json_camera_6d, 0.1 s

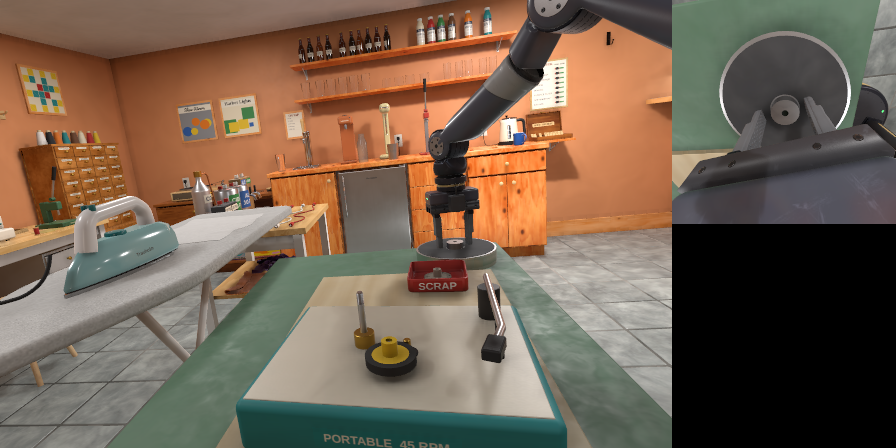R 277 39 930, 12 97 20, 99 -12 2, 58. Base. Camera 303, -12 -97 -20
{"arm": {"position": [0.277, 0.039, 0.930], "rotation": [-0.041, -0.196, 0.980, 0.992, -0.124, 0.017], "gripper": 0.058}, "base": [0.000, 0.000, 0.000]}

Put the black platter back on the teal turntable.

{"arm": {"position": [0.277, 0.039, 0.929], "rotation": [-0.041, -0.196, 0.980, 0.992, -0.125, 0.017], "gripper": 0.020}, "base": [0.000, 0.000, 0.000]}
